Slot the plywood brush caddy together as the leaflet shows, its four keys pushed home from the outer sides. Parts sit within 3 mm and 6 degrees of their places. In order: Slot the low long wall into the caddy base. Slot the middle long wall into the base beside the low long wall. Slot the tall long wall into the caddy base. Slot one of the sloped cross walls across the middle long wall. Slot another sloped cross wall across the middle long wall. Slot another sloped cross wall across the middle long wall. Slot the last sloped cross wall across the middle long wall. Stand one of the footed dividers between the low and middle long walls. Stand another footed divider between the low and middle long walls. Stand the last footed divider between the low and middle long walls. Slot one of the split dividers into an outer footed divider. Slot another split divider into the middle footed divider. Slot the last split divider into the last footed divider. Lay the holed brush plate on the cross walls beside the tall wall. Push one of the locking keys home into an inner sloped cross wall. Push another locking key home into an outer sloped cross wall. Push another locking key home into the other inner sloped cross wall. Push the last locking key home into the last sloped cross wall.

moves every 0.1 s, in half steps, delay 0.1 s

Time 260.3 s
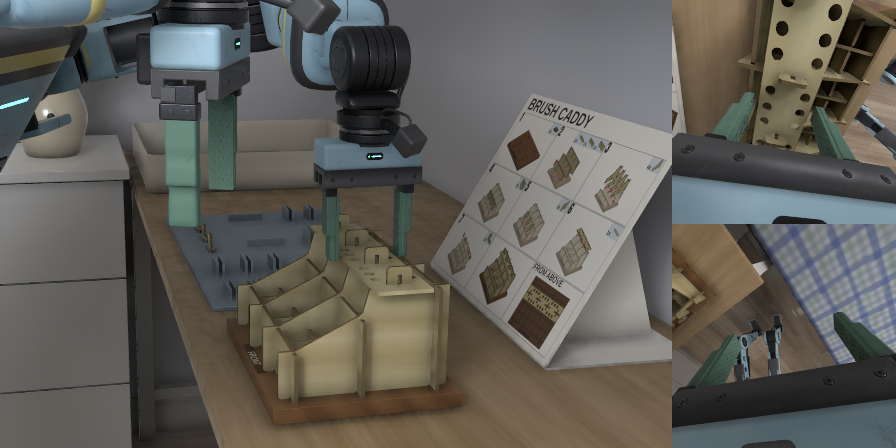C514 R481546432500600501489501401110e429514381 L515581524502600500404501473068e480517592

L496450506500500500460
L483448534500500500460
L467464566500500500460
L457480588498500501469
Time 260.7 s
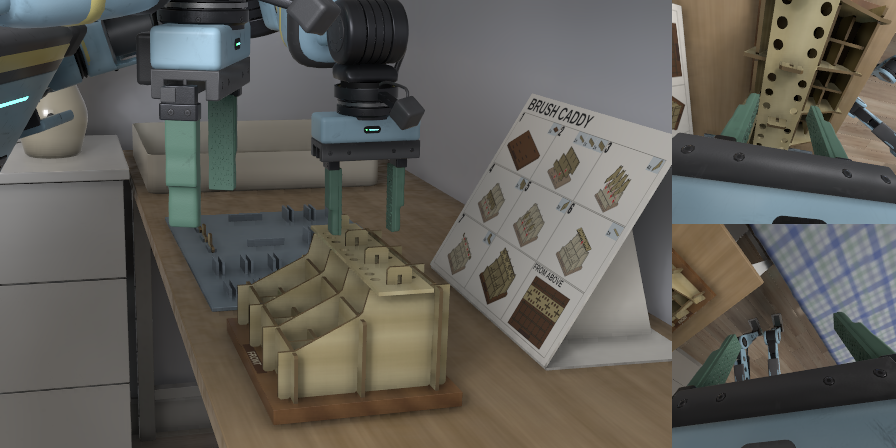C514 R481546432500600501489501401110e429514380 L513572529502600500404502473042e476512600

L453492597e454496596
L449502599501500502500
L449508599
L451514598
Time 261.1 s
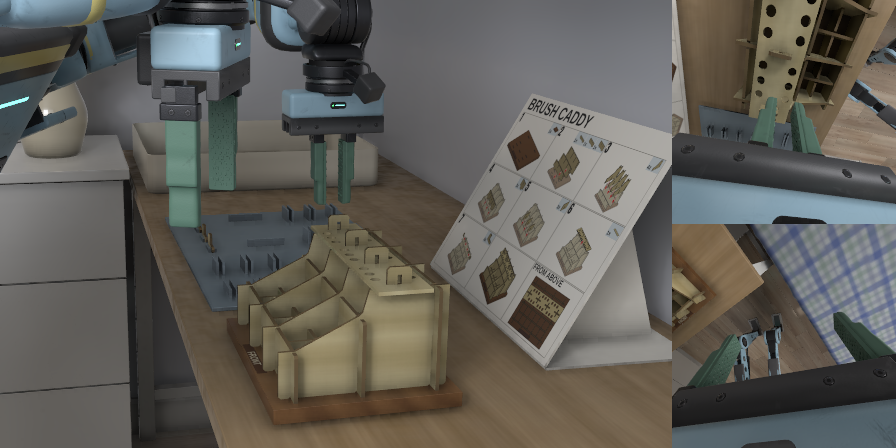C514 R481546432500600501489501401110e429514380 L504570547502600499404501473018e468512616

L451518598e433522584
L451524598e427528580
L452530595501500502500e424532573
L452532595
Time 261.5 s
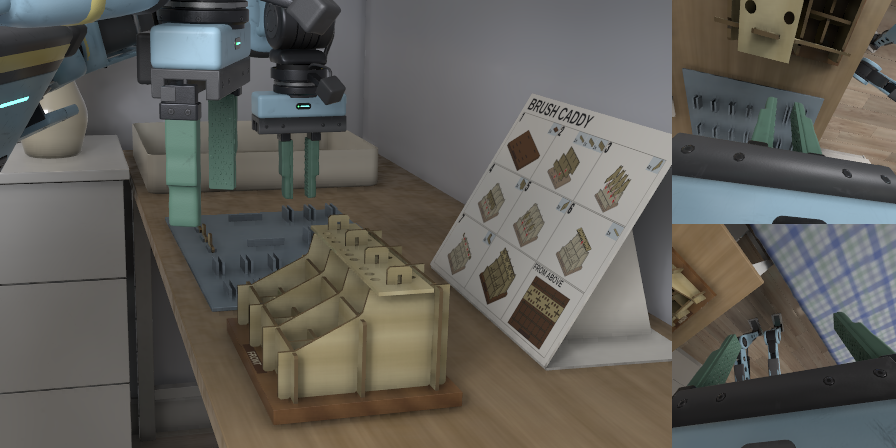C514 R481546432500600501489501401110e429514380 L493574568502600499404501473018e454517635

L453532593
L451532593
L452530595
L452528595
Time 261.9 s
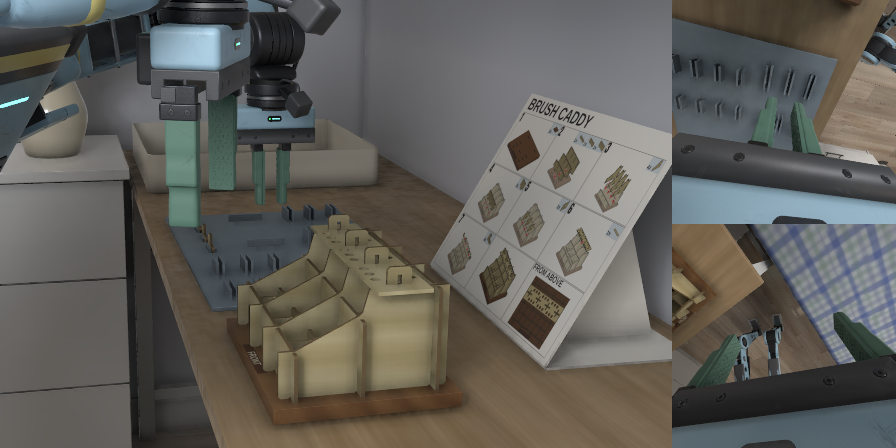C514 R481546432500600501489501401110e429514380 L482582591501600499404501473018e429530652

L452528595501500502500
L452528595
L452528595
L451528593503498501500e405548500
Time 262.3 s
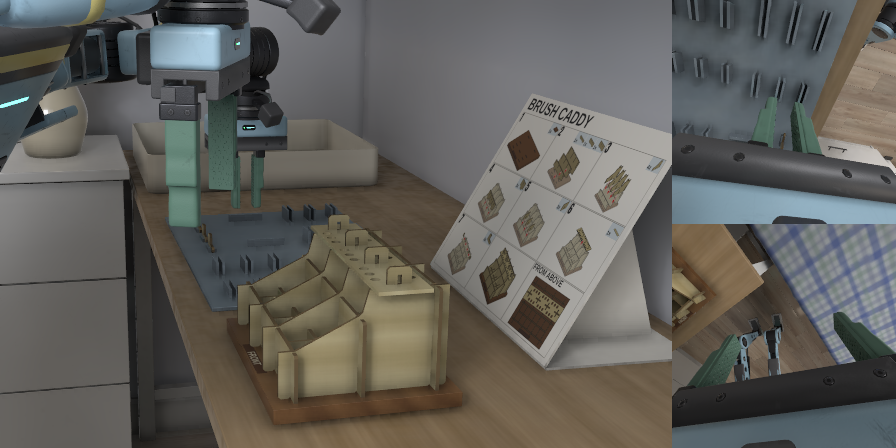C514 R481546432500600501489501401110e429514380 L473588610501600499404500473018e412539657

L451528593e409538494
L453530593501500502500
L454532592
L464542570
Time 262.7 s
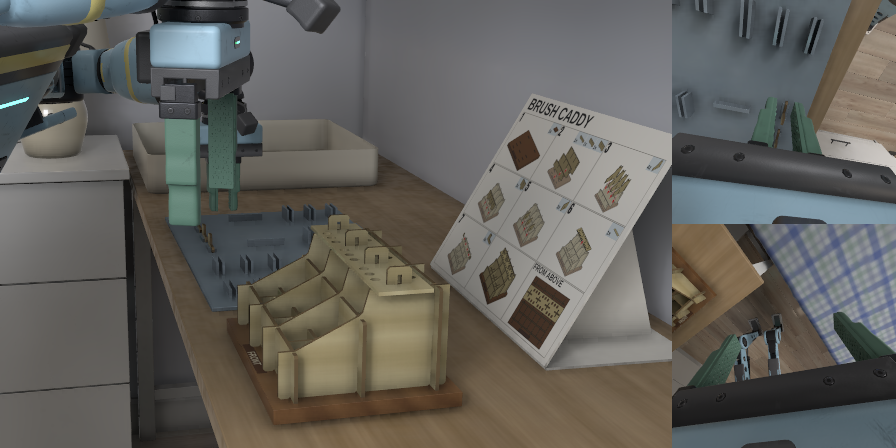C514 R481546432501600501489501401110e429514380 L463594630500600499404500472018e391547656

L477548541
L491532518
L498510505
hold
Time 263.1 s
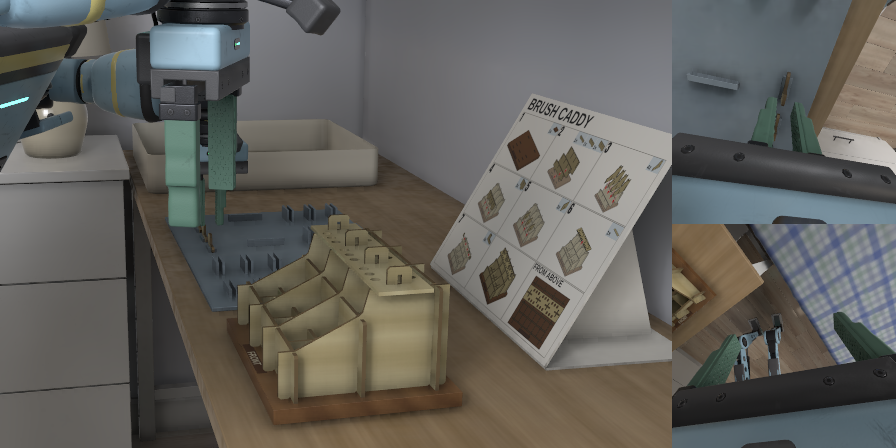C514 R481546432500600501489501401110e429514380 L458603641500600500404500472018e382548655

hold
L500512500
L500524500499500498500e496510497
L500528500
